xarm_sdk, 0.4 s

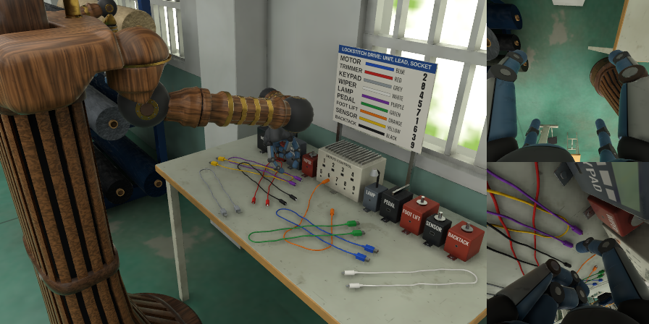R 717 -132 873, -2 -42 -91, -4 -91 42, 0, tips 0 33 125, 35 0 179, 0 -30 67, -35 0 179. L 400 650 1161, 0 0 -100, 67 -74 0, 195, tips 0 110 179, 110 0 179, 0 -110 179, -110 0 179. Base. Camera -351 -1149 1640, 57 69 -45, 77 -64 -2
right.set_servo_cartesian([716.8, -131.6, 872.8, 155.1, 0.4, -2.4])
right.set_gripper_position(0)
right.move_thumb(0.0, 32.7, 124.8)
right.move_index(34.9, -0.1, 178.9)
right.move_middle(-0.1, -30.1, 67.2)
right.move_ring(-34.8, 0.1, 178.8)
left.set_servo_cartesian([400.0, 650.5, 1161.3, 179.8, 0.1, 42.2])
left.set_gripper_position(850)
left.move_thumb(0.0, 109.7, 178.8)
left.move_index(109.8, 0.0, 178.8)
left.move_middle(0.0, -109.7, 178.9)
left.move_ring(-109.8, 0.0, 178.8)
base.move(0.0, 0.0, 0.0)

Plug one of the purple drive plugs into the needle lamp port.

right.set_servo_cartesian([716.1, -132.0, 865.6, 155.5, 0.2, -2.5])
right.move_thumb(0.0, 33.8, 122.5)
right.move_index(34.6, -0.1, 178.8)
right.move_middle(0.9, -10.0, 35.7)
right.move_ring(-34.5, 0.1, 178.7)
left.set_servo_cartesian([399.6, 649.8, 1161.7, 179.8, 0.1, 42.2])
